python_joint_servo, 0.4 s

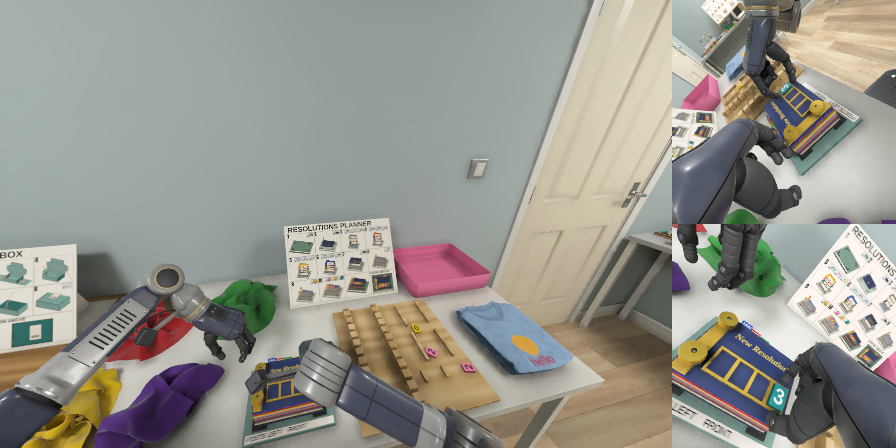R joints 15 42 -63 111 8 -105 54, 450 -30 83, 1 0 -100, 100 -1 1, 24, tips 15 21 124, 15 74 126, 7 44 69, -9 40 62, -21 39 56. L joints 35 74 -69 64 102 -91 -73, 533 150 107, 0 0 -100, 18 98 0, 34, tips 15 -22 124, 23 -71 126, 6 -71 125, -10 -40 66, -22 -39 59. Torso joints 482. Base. Head -12 24. Camera 124 -18 618, 89 -19 -41, -21 -98 0
right.servo_j([0.260, 0.726, -1.098, 1.943, 0.148, -1.840, 0.947])
right.gripper.move(0.024)
right.move_thumb(0.015, 0.021, 0.124)
right.move_index(0.015, 0.074, 0.126)
right.move_middle(0.007, 0.044, 0.069)
right.move_ring(-0.009, 0.040, 0.062)
right.move_little(-0.021, 0.039, 0.056)
left.servo_j([0.617, 1.292, -1.210, 1.111, 1.782, -1.583, -1.281])
left.gripper.move(0.034)
left.move_thumb(0.015, -0.022, 0.124)
left.move_index(0.023, -0.071, 0.126)
left.move_middle(0.006, -0.071, 0.125)
left.move_ring(-0.010, -0.040, 0.066)
left.move_little(-0.022, -0.039, 0.059)
torso.move(0.482)
base.move(0.000, 0.000, 0.000)
head.move(-0.210, 0.420)

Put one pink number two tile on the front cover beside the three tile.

right.servo_j([0.540, 0.716, -1.070, 2.073, 0.377, -1.755, 0.600])
right.move_thumb(0.015, 0.020, 0.125)
right.move_index(0.015, 0.074, 0.125)
right.move_middle(0.006, 0.044, 0.073)
right.move_ring(-0.010, 0.040, 0.065)
right.move_little(-0.022, 0.039, 0.060)
left.servo_j([0.618, 1.292, -1.210, 1.112, 1.782, -1.583, -1.280])
left.move_little(-0.021, -0.039, 0.060)
head.move(-0.210, 0.418)
